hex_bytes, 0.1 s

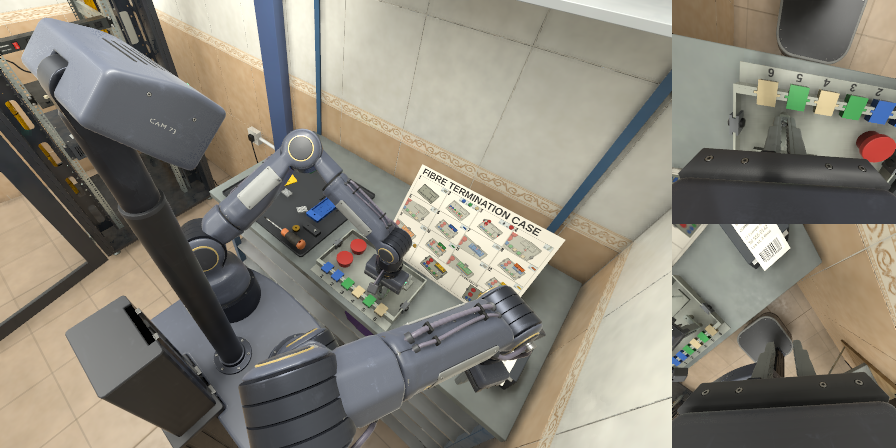R 245 652 202, 0 100 0, 28 0 -96, 26. L 153 857 481, 0 100 0, -79 0 61, 7. Base. Camera 902, 2 76 65, 100 -2 0

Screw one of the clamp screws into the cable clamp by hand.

800800800800800800C3E7FC8048017FF7FEA5FFFF800800800
